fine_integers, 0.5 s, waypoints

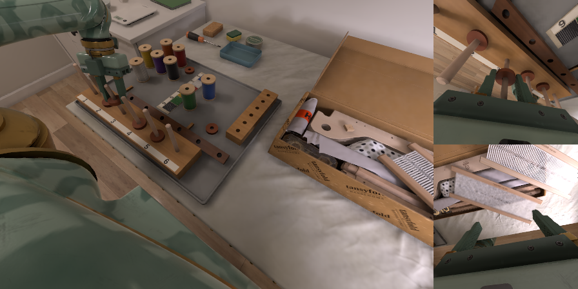R 537 -430 323, 0 0 -100, 0 -100 0, 110. L 333 521 106, -30 -14 -94, 44 -90 0, 40. Base. Head 36 57. Camera 194 42 463, 44 32 -84, 59 -80 0
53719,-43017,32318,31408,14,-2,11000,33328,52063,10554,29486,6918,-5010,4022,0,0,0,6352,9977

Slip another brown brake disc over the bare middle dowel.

53733,-43025,32308,31410,13,4,11000,33357,51993,6081,29068,6819,-6388,3059,-8,7,1,6350,9974
